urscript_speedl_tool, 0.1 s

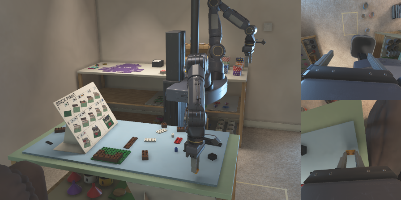R 171 660 1085, 0 100 0, -46 0 -89, 24. L 666 402 1999, 0 100 0, -46 0 -89, 110. Base. Camera 719, -1 31 95, 100 3 0

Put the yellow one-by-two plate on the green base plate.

speedl(in_tool([0.183, -0.176, -0.040, 0.01, 0.01, 1.09]), a=5) # right
rq_move(224) # right
speedl(in_tool([0.000, 0.000, 0.000, 0.00, 0.00, 0.00]), a=5) # left
rq_move(0) # left
set_base([0.000, 0.000, 0.00])
